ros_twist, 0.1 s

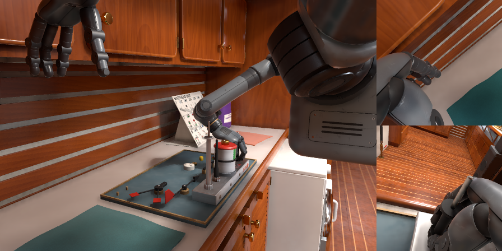R 393 -349 64, -11 -30 -95, -98 21 5, 16, tips 16 31 123, 25 62 124, 6 65 124, -13 40 60. L 429 334 397, 0 0 -100, -100 0 0, 96, tips 17 13 122, 29 -106 123, 6 -107 125, -18 -107 121. Base. Camera 47 630 390, 49 -85 -20, -87 -50 -1

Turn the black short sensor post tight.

right_twist: {linear: {x: 0.000, y: 0.000, z: 0.000}, angular: {x: 0.00, y: 0.00, z: 0.00}}
right_gripper: {position: 0.001}
right_thumb: {thumb_x: 0.001, thumb_y: -0.019, thumb_z: 0.010}
right_index: {index_x: 0.000, index_y: 0.011, index_z: 0.002}
right_middle: {middle_x: 0.000, middle_y: 0.000, middle_z: 0.000}
right_ring: {ring_x: 0.000, ring_y: 0.000, ring_z: 0.000}
left_twist: {linear: {x: 0.000, y: 0.000, z: 0.000}, angular: {x: 0.00, y: 0.00, z: 0.00}}
left_gripper: {position: 0.096}
left_thumb: {thumb_x: 0.000, thumb_y: 0.000, thumb_z: 0.000}
left_index: {index_x: 0.000, index_y: 0.000, index_z: 0.000}
left_middle: {middle_x: 0.000, middle_y: 0.000, middle_z: 0.000}
left_ring: {ring_x: 0.000, ring_y: 0.000, ring_z: 0.000}
cmd_vel: {linear: {x: 0.000, y: 0.000}, angular: {z: 0.00}}
